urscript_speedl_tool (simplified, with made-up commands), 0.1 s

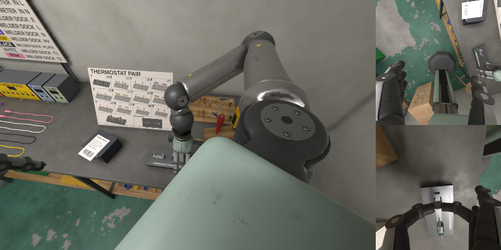R -14 602 300, 2 100 -4, -14 -4 -99, 8, tips 0 -14 128, 23 80 145, 0 11 130, -23 78 145. L -335 272 56, 0 100 0, 62 0 79, 126, tips 0 76 145, 23 -74 147, 0 -74 147, -23 -74 147. Base. Head -52 52. Camera 675, 0 79 61, 100 0 0

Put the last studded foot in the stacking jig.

right: speedl(in_tool([0.000, 0.000, 0.000, 0.00, 0.00, 0.00]), a=5)
right: rq_move(255)
right: set_thumb([0.000, 0.000, 0.000])
right: set_index([0.000, 0.000, 0.000])
right: set_middle([0.000, 0.000, 0.000])
right: set_ring([0.000, 0.000, 0.000])
left: speedl(in_tool([0.000, 0.000, 0.000, 0.00, 0.00, 0.00]), a=5)
left: rq_move(0)
left: set_thumb([0.000, 0.000, 0.000])
left: set_index([0.000, 0.000, 0.000])
left: set_middle([0.000, 0.000, 0.000])
left: set_ring([0.000, 0.000, 0.000])
set_base([0.000, 0.000, 0.00])
set_head([0.00, 0.00])
